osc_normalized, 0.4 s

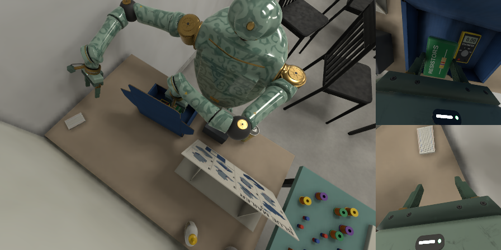R 506 -552 114, 44 -12 -89, -27 -96 0, 78. L 347 -131 116, 0 0 -100, 2 -100 0, 59. Base. Camera 676 76 897, -33 -13 -93, -53 85 7

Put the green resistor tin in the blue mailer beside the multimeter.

[0.536, -0.065, -0.074, -0.008, -0.034, -0.093, -0.82, 0.002, -0.035, -0.323, -0.002, -0.004, 0.031, 0.22, 0.000, 0.000, 0.000]
